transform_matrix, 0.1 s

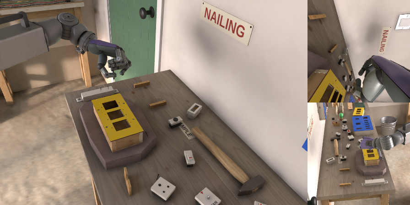R 758 161 173, -1 -76 -65, 97 -16 16, 0, tips 18 35 104, 19 61 104, 6 36 87, -8 32 78, -18 32 70. Base. Camera 545 -482 601, 37 70 -62, 89 -44 3
matrix: 0.224 0.974 -0.014 0.758 0.634 -0.157 -0.758 0.161 -0.740 0.161 -0.653 0.173; gripper: 0.000; thumb: 0.018 0.035 0.104; index: 0.019 0.061 0.104; middle: 0.006 0.036 0.087; ring: -0.008 0.032 0.078; little: -0.018 0.032 0.070
base: 0.000 0.000 0.000

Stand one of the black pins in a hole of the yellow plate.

matrix: 0.137 0.990 0.029 0.752 0.540 -0.051 -0.840 0.204 -0.830 0.131 -0.542 0.168; index: 0.019 0.060 0.104; middle: 0.006 0.037 0.087
